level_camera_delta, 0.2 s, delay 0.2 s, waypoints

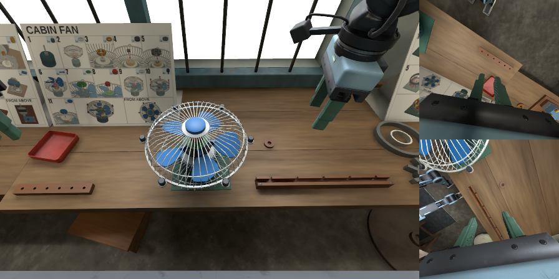R 215 260 272, -1 100 0, 24 0 97, 56. L -374 263 217, 0 100 0, -94 0 -34, 22. Base. Head 0 52. Camera 1261, 0 79 62, 100 0 0

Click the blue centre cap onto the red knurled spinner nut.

R552504499500507499500 L501500500 B500500500
